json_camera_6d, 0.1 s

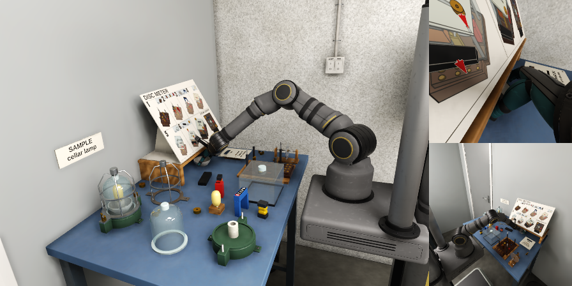R -50 78 1315, -53 69 50, 39 -33 86, 81, tips 13 -8 104, 18 87 105, 3 87 105. Base. Camera 532, -6 -94 -33
{"arm": {"position": [-0.050, 0.078, 1.315], "rotation": [-0.756, -0.649, 0.089, 0.385, -0.331, 0.861], "gripper": 0.081, "thumb": [0.013, -0.008, 0.104], "index": [0.018, 0.087, 0.105], "middle": [0.003, 0.087, 0.105]}, "base": [0.000, 0.000, 0.000]}

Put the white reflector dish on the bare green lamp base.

{"arm": {"position": [-0.049, 0.078, 1.315], "rotation": [-0.756, -0.649, 0.089, 0.385, -0.331, 0.861], "gripper": 0.074, "thumb": [0.013, -0.002, 0.104], "index": [0.018, 0.082, 0.105], "middle": [0.003, 0.082, 0.105]}, "base": [0.000, 0.000, 0.000]}
